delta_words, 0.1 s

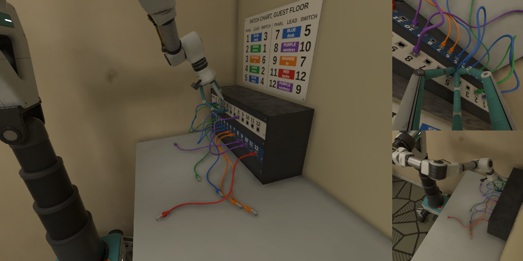R 93 250 793, 38 91 17, -42 0 91, 1, tips 0 -14 199, 4 0 200, -2 0 199. Base. Camera 1262, -3 40 92, 100 6 0

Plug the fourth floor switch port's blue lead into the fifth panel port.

R near 1 tipaway 0 open 44t500528489i464481478m534482480 B500500500
